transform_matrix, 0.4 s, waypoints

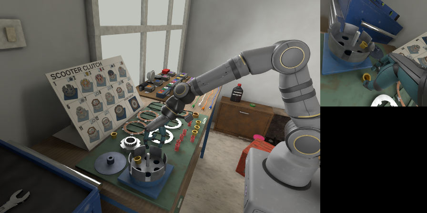R 509 159 865, -9 15 -98, 77 64 2, 20, tips 13 17 104, 13 62 105, 6 36 63. Base. Camera 303 620 1279, 35 -82 -45, -90 -42 7
matrix: -0.630 0.771 -0.095 0.509 0.758 0.636 0.146 0.159 0.173 0.020 -0.985 0.865; gripper: 0.020; thumb: 0.013 0.017 0.104; index: 0.013 0.062 0.105; middle: 0.006 0.036 0.063
base: 0.000 0.000 0.000

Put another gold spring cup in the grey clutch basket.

matrix: -0.629 0.772 -0.094 0.508 0.758 0.636 0.146 0.158 0.173 0.020 -0.985 0.847; gripper: 0.014; thumb: 0.013 0.021 0.104; index: 0.013 0.057 0.105
